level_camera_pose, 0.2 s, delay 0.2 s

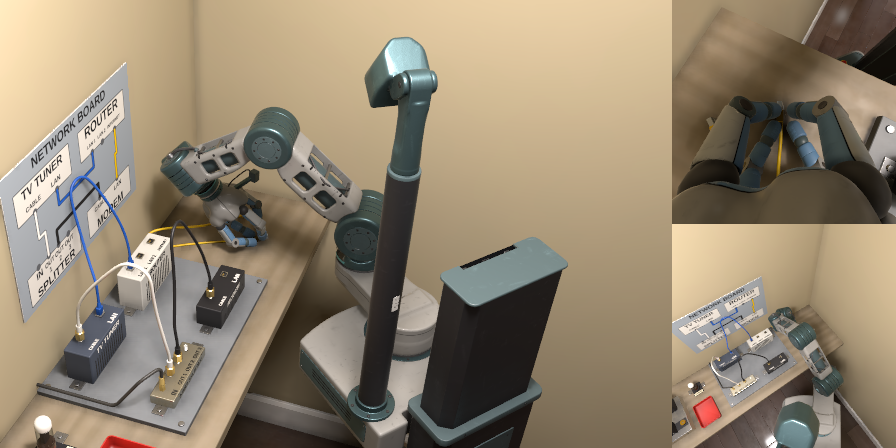R -95 1285 1626, 59 80 13, -42 43 -80, 18, tips 0 -19 158, 19 0 158, 0 19 157, -19 0 157. Base. Camera 1312, 4 61 79, 100 -7 0
R476821656559580513458543420018t500500500i500500500m500500500r500500500 B500500500

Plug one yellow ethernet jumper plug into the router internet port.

R480822650561579500444543429019t500499499r495500502
